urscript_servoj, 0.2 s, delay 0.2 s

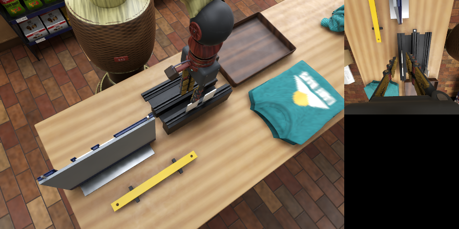R joints -22 9 29 94 -1 49 -88, 536 205 1036, 0 -1 -100, -94 -35 0, 28. Torso joints 254. Camera 830 49 1627, -37 13 -92, 21 98 6
servoj([-0.3861, 0.1558, 0.4977, 1.6385, -0.0090, 0.8469, -1.5360])
rq_move(201)
set_torso([0.254])

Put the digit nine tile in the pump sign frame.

servoj([-0.4348, 0.2345, 0.5672, 1.6360, 0.0036, 0.6980, -1.4963])
